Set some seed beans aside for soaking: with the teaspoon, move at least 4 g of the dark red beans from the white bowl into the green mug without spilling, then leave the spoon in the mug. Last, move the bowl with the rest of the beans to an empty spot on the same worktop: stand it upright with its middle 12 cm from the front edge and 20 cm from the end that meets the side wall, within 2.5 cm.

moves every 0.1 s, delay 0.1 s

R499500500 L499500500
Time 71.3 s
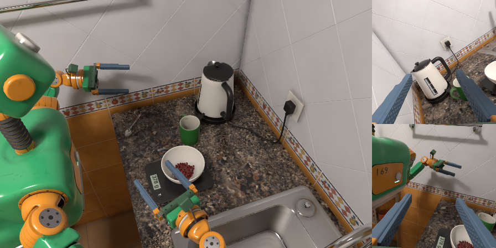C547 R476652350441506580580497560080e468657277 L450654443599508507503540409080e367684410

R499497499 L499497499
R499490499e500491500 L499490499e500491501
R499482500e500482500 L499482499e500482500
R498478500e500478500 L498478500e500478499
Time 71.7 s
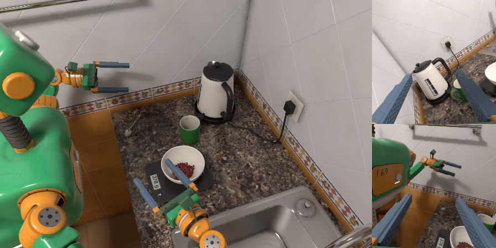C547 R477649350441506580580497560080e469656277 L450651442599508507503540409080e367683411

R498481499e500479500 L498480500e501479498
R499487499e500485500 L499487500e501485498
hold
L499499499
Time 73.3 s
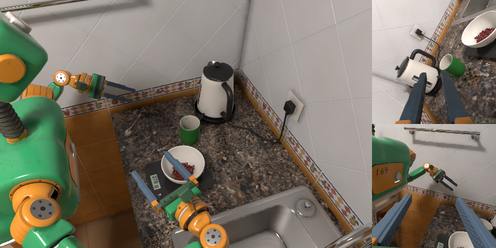C547 R477642350441506580580497560080e468647277 L453668436595531496474571435026e367675407

L493538515522517528500
L491535519521517529500
L490534520521516529500
L489533520522516530500
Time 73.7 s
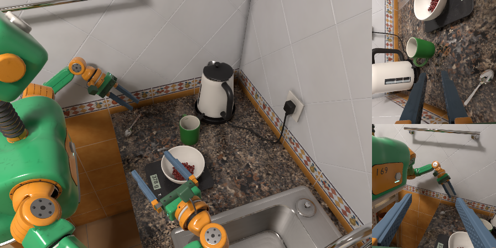C547 R476642351441506580580497560080e468647277 L450685442573568489433568470026e367665426

L489532520521517529500
L490529520520516527500
L491526519519515525500
L493520516516512520500e529456522
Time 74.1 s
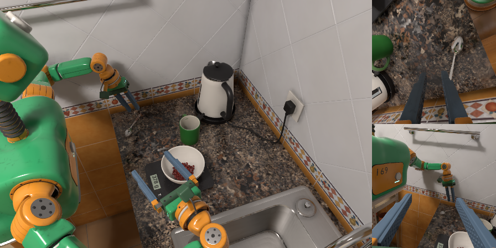C547 R477642351441506580580497560080e468647277 L446700451532595501406532511026e375650441

L491513514511507514500
L491510512508505511500e514507502
L492510508507505510500
L495508505506505509500
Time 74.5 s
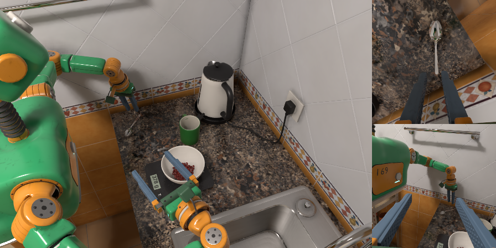C547 R477642350441506580580497560080e468647277 L443706457512598514404508526026e384640447

L497506502504504506500
L499503500502502503500
hold
hold
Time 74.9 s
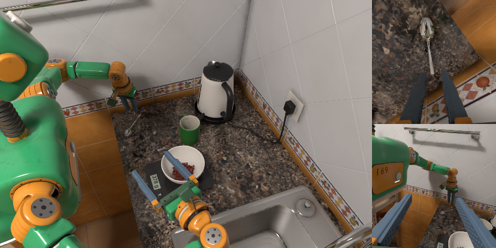C547 R477642351441506580580497560080e468647277 L443709459505598519405499531026e388647446

hold
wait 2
L498499499
hold
L498500499
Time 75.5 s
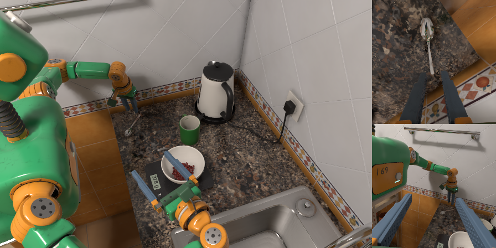C547 R476642350441506580580497560080e468647277 L443708459505598519405499531026e388647446

L498500499
hold
L499500499
L500503499
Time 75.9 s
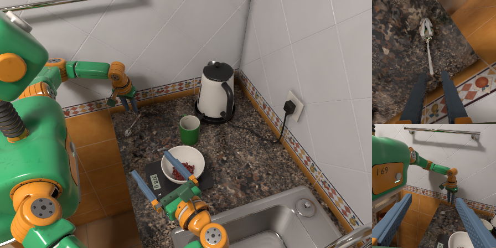C547 R476642350441506580580497560080e468647277 L442708458505598519405499531026e388646446

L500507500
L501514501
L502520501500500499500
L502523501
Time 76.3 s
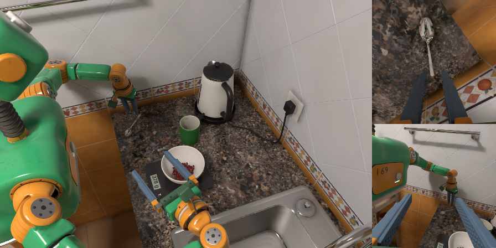C547 R477642350441506580580497560080e468647277 L443712459505598518405499531026e389649446

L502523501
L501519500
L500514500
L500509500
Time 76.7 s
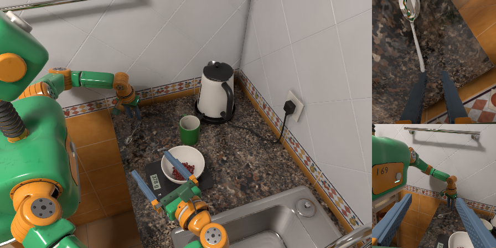C547 R477642351441506580580497560080e468647277 L444721459506598518405500531026e390654444

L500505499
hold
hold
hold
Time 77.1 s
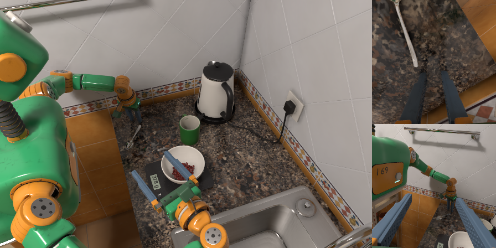C547 R477642350441506580580497560080e468647277 L445724459506598518405500531026e391656443

L499496498
L499492496
L500490490500499500500
L502489483500498500500
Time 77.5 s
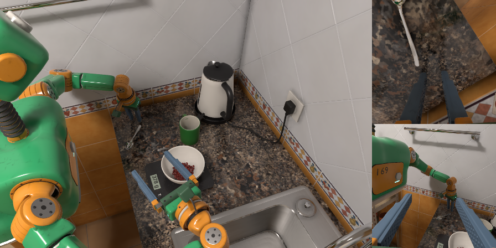C547 R477642351441506580580497560080e468647277 L445722458506598519405500531026e390655444

L504492475499498499500
L504496470499497499500
L503502473
L503507479
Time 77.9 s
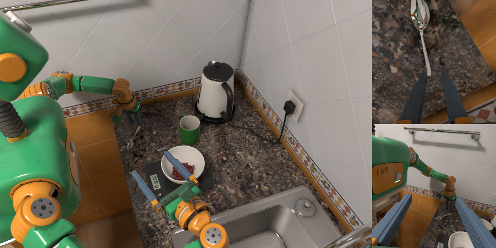C547 R476642350440506580580497560080e468647277 L446719448506598519404501527026e391656443

L501511488499499500500
L500511494
L499508498
L499505499500500500500
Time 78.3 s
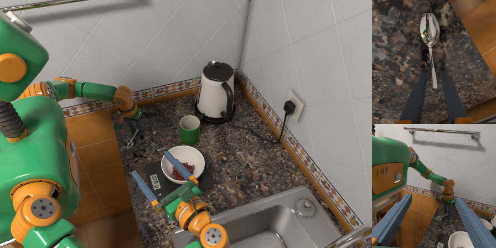C547 R477642350441506580580497560080e468647277 L447723443506598518403501526026e393660441

hold
hold
L499500500
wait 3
L499500500500500500474
hold
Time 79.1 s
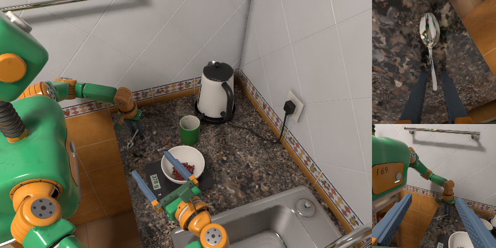C547 R477642350441506580580497560080e468647277 L447724443506598518403501526026e393661440

hold
hold
hold
hold
